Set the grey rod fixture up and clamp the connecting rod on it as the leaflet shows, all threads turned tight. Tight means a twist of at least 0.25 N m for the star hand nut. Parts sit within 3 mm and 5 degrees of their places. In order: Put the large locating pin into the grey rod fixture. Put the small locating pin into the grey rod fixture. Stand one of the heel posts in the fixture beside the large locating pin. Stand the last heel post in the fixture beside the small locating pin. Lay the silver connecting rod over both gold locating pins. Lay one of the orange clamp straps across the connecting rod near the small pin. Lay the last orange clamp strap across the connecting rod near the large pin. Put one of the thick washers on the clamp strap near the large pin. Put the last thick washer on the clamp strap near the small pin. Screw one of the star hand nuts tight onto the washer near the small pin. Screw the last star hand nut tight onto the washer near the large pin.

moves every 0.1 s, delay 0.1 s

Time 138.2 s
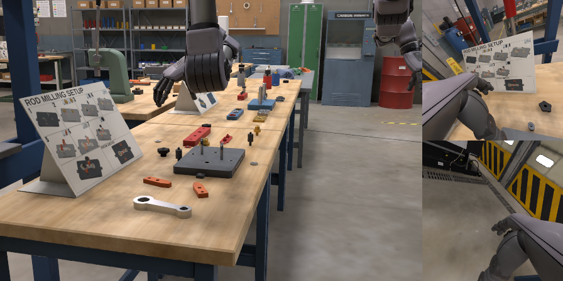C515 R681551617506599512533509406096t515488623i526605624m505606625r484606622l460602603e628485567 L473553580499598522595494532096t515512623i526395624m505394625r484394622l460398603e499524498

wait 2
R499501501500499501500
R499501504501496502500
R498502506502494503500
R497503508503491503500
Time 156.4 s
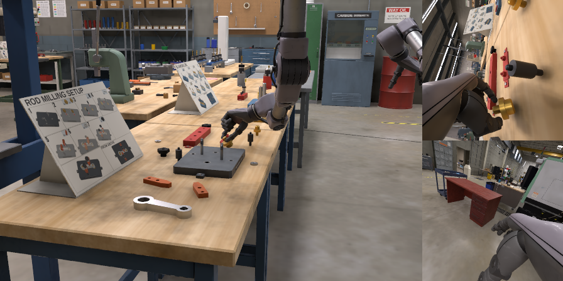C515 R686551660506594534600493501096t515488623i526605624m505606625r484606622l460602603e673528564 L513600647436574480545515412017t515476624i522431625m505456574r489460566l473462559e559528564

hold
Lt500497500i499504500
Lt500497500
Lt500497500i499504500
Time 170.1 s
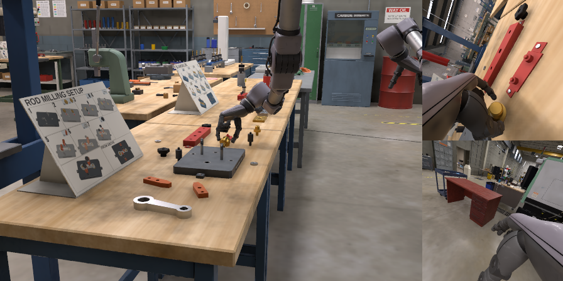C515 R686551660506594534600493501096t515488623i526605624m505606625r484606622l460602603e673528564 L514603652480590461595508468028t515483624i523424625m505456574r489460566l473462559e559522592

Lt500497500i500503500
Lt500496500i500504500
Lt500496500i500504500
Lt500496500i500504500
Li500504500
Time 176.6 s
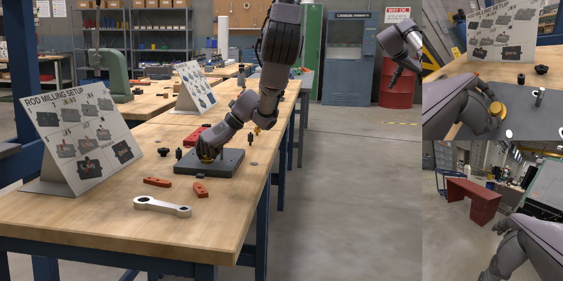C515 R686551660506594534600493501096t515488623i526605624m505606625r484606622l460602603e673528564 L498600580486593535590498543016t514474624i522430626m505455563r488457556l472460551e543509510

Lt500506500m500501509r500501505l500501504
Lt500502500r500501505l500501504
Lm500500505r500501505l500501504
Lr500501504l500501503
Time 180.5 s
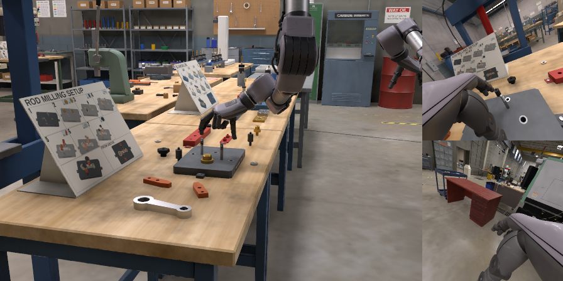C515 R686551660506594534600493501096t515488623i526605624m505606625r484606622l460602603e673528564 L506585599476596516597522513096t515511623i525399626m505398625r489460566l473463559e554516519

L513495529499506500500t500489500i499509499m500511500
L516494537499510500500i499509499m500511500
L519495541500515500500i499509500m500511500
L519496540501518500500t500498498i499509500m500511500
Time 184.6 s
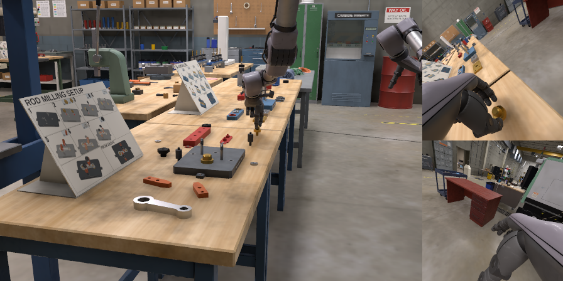C515 R686551660506594534600493501096t515488623i526605624m505606625r484606622l460602603e673528564 L549600698500600500476500403034t515477624i523429625m505429625r489460566l473463560e557517603

hold
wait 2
Lt500496500i500503500m500503500
Lt500495500i500505500m500505500
Lt500495500m500505500
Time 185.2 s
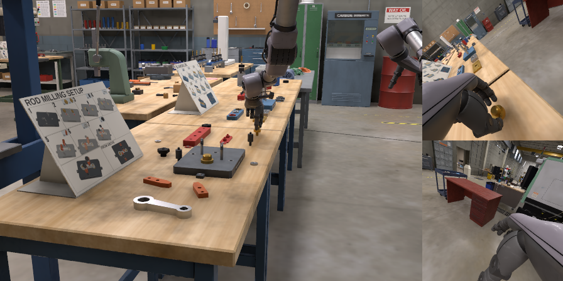C515 R686551660506594534600493501096t515488623i526605624m505606625r484606622l460602603e673528564 L549600698500600500476500403033t515477624i523429625m505429625r489460566l473463560e557517604

Lt500496500i500505500m500505500
Lt500496500i500505500m500505500
Lt500496500i500505500m500505500
Lt500496500i500505500m500505500
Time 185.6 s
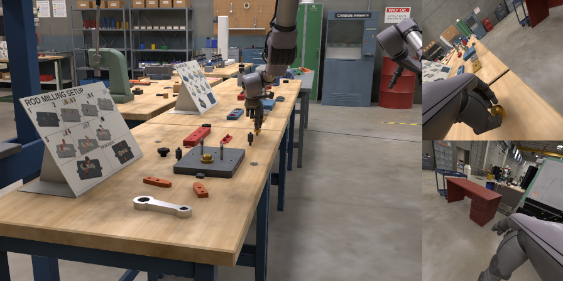C515 R686551660506594534600493501096t515488623i526605624m505606625r484606622l460602603e673528564 L549600698500600500476500403022t515472624i522435625m505435625r489460566l473463560e557517604

Lt500496500i500505500m500505500
Lt500501500i500505500m500505500
Lt500496499i500502499m500502499
Lt501487496i500504498m500504497r500500498l500500498
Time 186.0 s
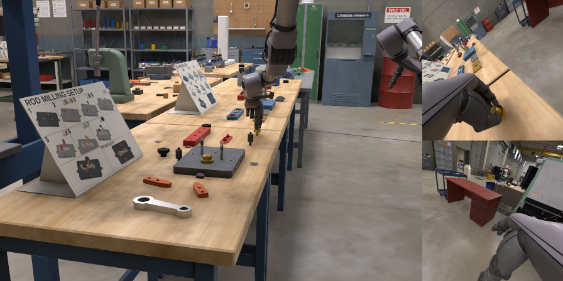C515 R686551660506594534600493501096t515488623i526605624m505606625r484606622l460602603e673528564 L549600698500600500476500403014t515469625i522440626m505440626r489460566l473463560e557517604

Lt502478493i499507497m500506496r500500497
L500497500t503478492i499510497m500509496r500500497l500500497
L500492500i499511496r500500497
L498486497501499499500m500510496r500500497l500500498
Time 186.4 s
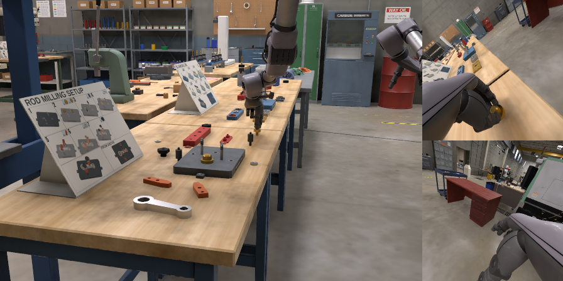C515 R686551660506594534600493501096t515488623i526605624m505606625r484606622l460602603e673528564 L549600698500600500476500403011t515466624i522440625m505441625r489460563l473463558e557517604

L496480492504497500500t502481493r500500497l500500498
L491477483508495500500r500500497l500500498
L486479471511492500500
L480482462511490500500r500499497l500499498
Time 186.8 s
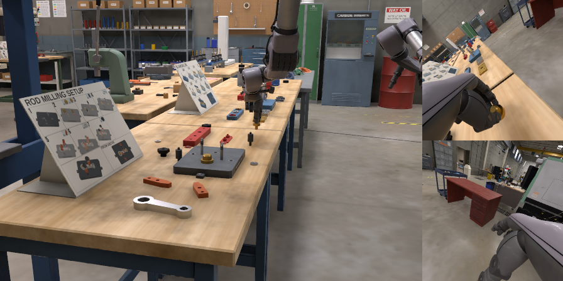C515 R686551660506594534600493501096t515488623i526605624m505606625r484606622l460602603e673528564 L547592694499600506480506402011t515466624i522440625m505441625r489460560l473463555e556522592

L478486459510489500500
L478489460507488500500
L477492458504487499500r500499499l500499498
L476494456501487499500
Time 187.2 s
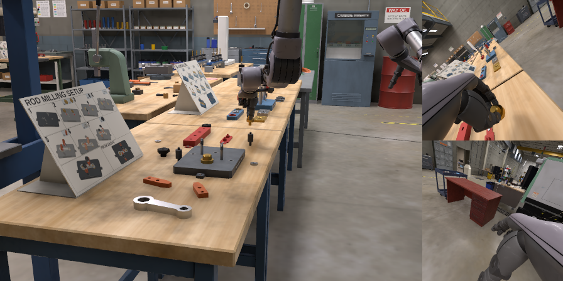C515 R686551660506594534600494501096t515488623i526605624m505606625r484606622l460602603e673528564 L539585678497598520496520402011t515466624i522440625m505441625r488459557l473462553e554528567

L477496458500488499500
L477497458499488499500
L476499457499488499500r500499499l500499499
L477500458499488500500
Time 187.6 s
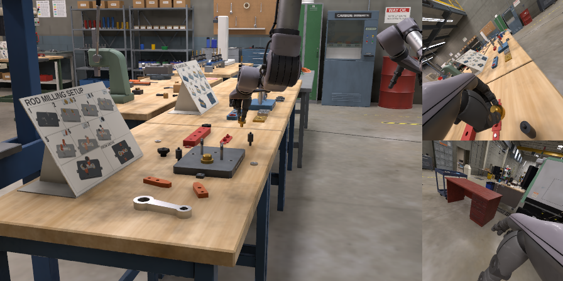C515 R686551660506594534600494501096t515488623i526605624m505606625r484606622l460602603e673528564 L529583658495598519515520403011t515466624i522440625m505441625r488458556l472461552e549526547

L477502458499488500500
L477503457498488500500
L477504458496489499500
L477505460495489497500
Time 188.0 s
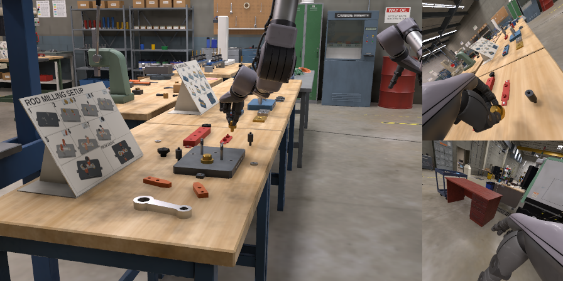C515 R686551660506594534600494501096t515488623i526605624m505606625r484606622l460602603e673528564 L519584639492598516532518407011t515466624i522440625m505441625r488457555l472460551e542521531

L476507459493489497500
L478509461492490496500
L481511468493492495500
L484511474494494496500
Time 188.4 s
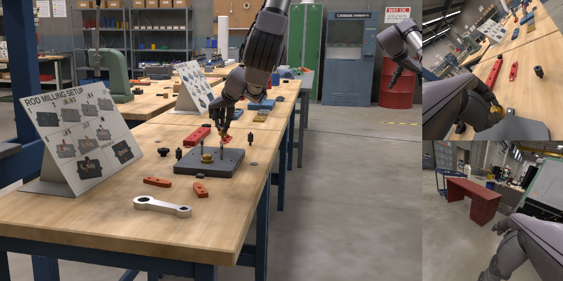C515 R686551660506594534600494501096t515488623i526605624m505606625r484606622l460602603e673528564 L510587621496600506547508412011t515466624i522440625m505441625r488457555l472460551e532513520

L489509481496497498500
L493508487498498499500
L496506492499499499500
L498504496
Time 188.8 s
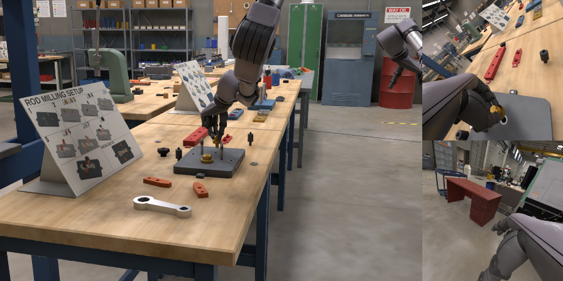C515 R686551660506594534600493501096t515488623i526605624m505606625r484606622l460602603e673528564 L505591612500600500553500415011t515466624i522440625m505441625r488457555l472460551e527508517

hold
hold
hold
L498502499502500501500
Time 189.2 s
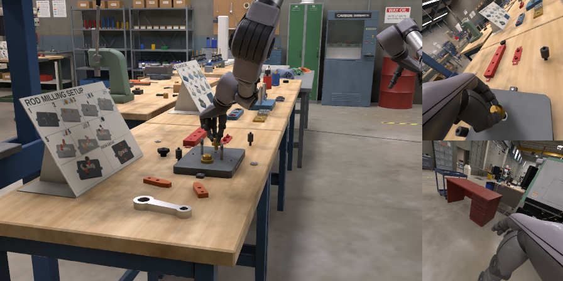C515 R686551660506594534600493501096t515488623i526605624m505606625r484606622l460602603e673528564 L505592610500600500553499415011t515466624i522440625m505441625r488457555l472460551e526508517

L498505498503500502500
L499509497
L500510499501500500500
L500509500
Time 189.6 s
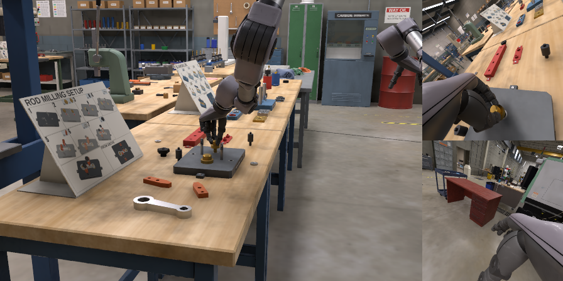C515 R686551660506594534600493501096t515488623i526605624m505606625r484606622l460602603e673528564 L504595610499600503553503415011t515466624i522440625m505441625r488457555l472460551e528509517

L500513498
L499515498
L499518497
hold
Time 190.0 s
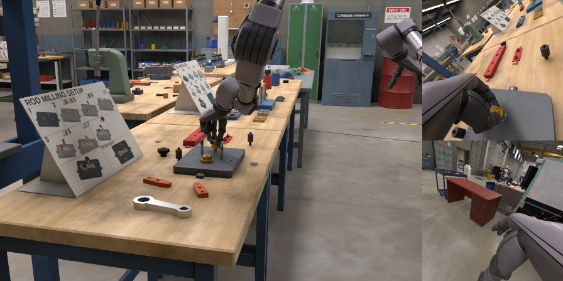C515 R686551660506594534600493501096t515488623i526605624m505606625r484606622l460602603e673528564 L504595611499600503553503415011t515468624i521441625m505443623r488457555l472460551e528509517

hold
hold
L498512495
L498506495
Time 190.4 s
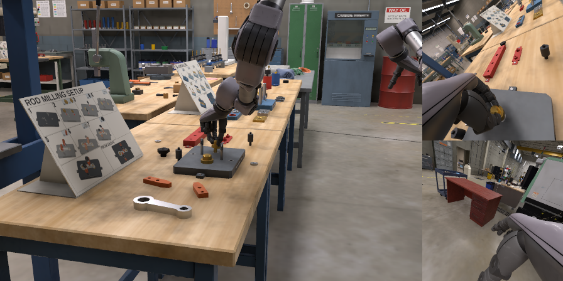C515 R686551660506594534600494501096t515488623i526605624m505606625r484606622l460602603e673528564 L504595611499600503553503415011t515469624i521442624m505444622r488457555l472460551e529510518

L499500495
L499495497
L500492499
L500492501
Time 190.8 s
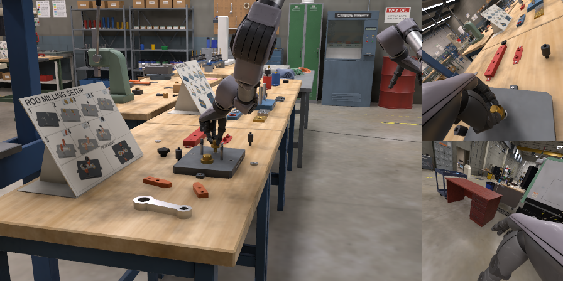C515 R686551660506594534600493501096t515488623i526605624m505606625r484606622l460602603e673528564 L504594610499600503553503415011t515467624i522440625m505442625r488457555l472460551e527509517

L500496500
hold
hold
L499502501504500499500
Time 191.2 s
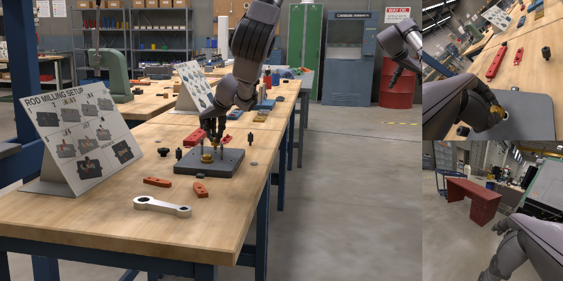C515 R686551660506594534600493501096t515488623i526605624m505606625r484606622l460602603e673528564 L504592610499600503553503415011t515467624i522440625m505442625r488457555l472460551e526507516

L500504500506500497500t503480493i499511496m500509495
L500506499
L500508500501500499500
L500509501
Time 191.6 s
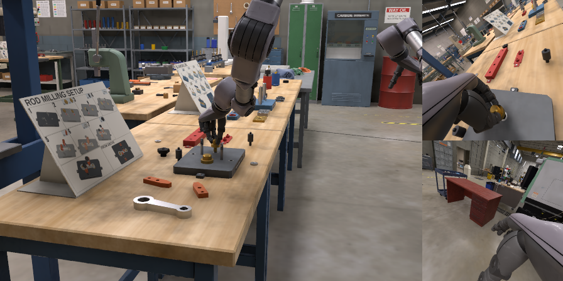C515 R686551660506594534600493501096t515488623i526605624m505606625r484606622l460602603e673528564 L504594610501600508553506416011t515467624i522441625m505442624r488457555l472460551e526507516

L500509500
L500509500
L500508500
hold
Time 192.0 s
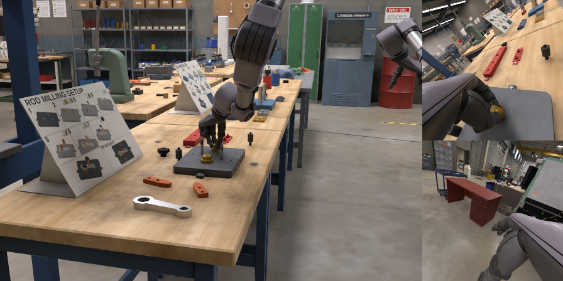C515 R686551660506594534600493501096t515488623i526605624m505606625r484606622l460602603e673528564 L504598610502600508553506416011t515467624i522441625m505442624r488457555l472460551e528509517

hold
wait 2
L500500500t502485496i499508498m500507497
Lt501495499i500503499m500503499
Lt500501500i500499500m500499500
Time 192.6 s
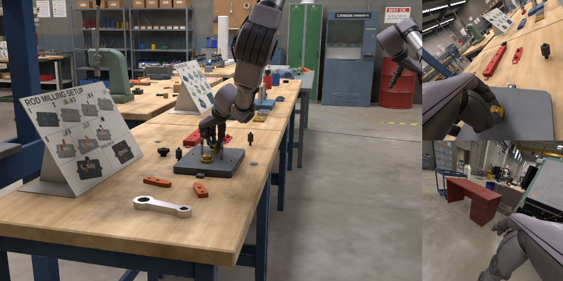C515 R686551660506594534600493501096t515488623i526605624m505606625r484606622l460602603e673528564 L504599610502600508553506416011t515467624i522440625m505442624r488457555l472460551e528510518

hold
Li500499500m500499500
Lt500500499i500499500m500499500
Lt500502500i500497500m500497500
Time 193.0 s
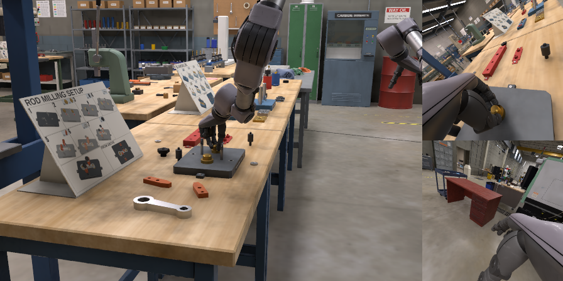C515 R686551660506594534600493501096t515488623i526605624m505606625r484606622l460602603e673528564 L504599610502600508553506416015t515470624i522438625m505441625r488457555l472460551e528510518

Lt500507500i501493500m500491500r500501503l500501502
Lt500508500i501493500m500490500r500501505l500501504
Lt500505500r500501505l500501505
Lm500497501r500501506l500501505
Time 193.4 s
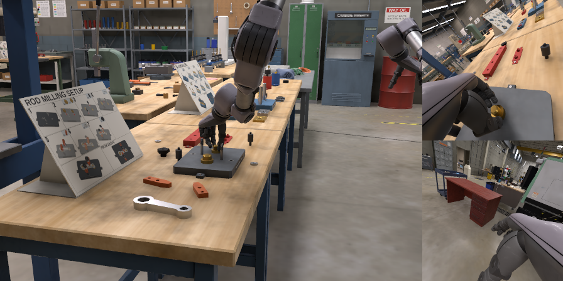C515 R686551660506594534600493501096t515488623i526605624m505606625r484606622l460602603e673528564 L504599610502600508553506416030t515476624i522432625m505432625r488458559l473461553e528510518

Li500499500r500501505l500501504
Lr500501504l500501503
Ll500501502
L500499500r500501501
Ll500500501
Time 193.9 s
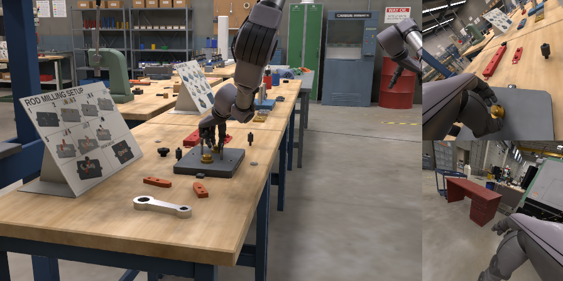C515 R686551660506594534600493501096t515488623i526605624m505606625r484606622l460602603e673528564 L504599610502600508553506416032t515477624i523430625m505430626r489460565l473462559e528510518

L500499500r500500501
L500496500
L500491500500501500500
L501484504499503502500
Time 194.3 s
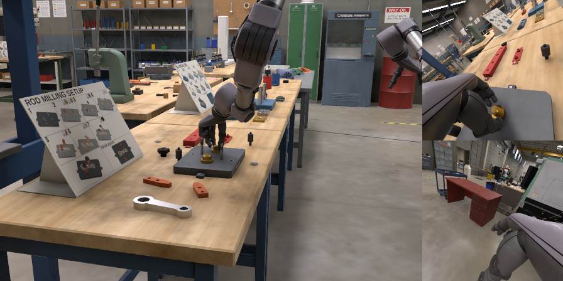C515 R686551660506594534600493501096t515488623i526605624m505606625r484606622l460602603e673528564 L504598610502600508553506416032t515477624i523430625m505430626r489460566l473462559e528509517

L503481509497507504500t500502500i500498500m500498500
L509485517493514506500i500497500m500497500
L514493523491520508500
L519498527491524508500
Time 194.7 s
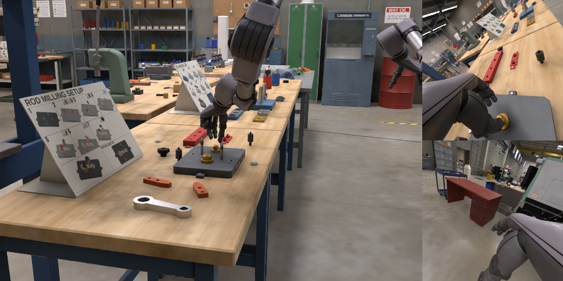C515 R686551660506594534600493501096t515488623i526605624m505606625r484606622l460602603e673528564 L505592613498600505546505411033t515477624i523429625m505429626r489460566l473462560e526509518

L521501526492526507500
L522501526494526506500
L523500526496526505500
L524500527498525504500
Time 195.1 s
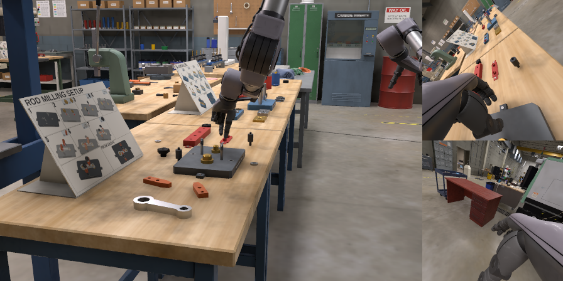C515 R686551660506594534600493501096t515488623i526605624m505606625r484606622l460602603e673528564 L514591625486599495507495400036t515479624i523427625m505427626r489460566l473462560e532517528

L524499527500525504500
L524498527501524503500
L524498526502523503500
L524497526504523503500
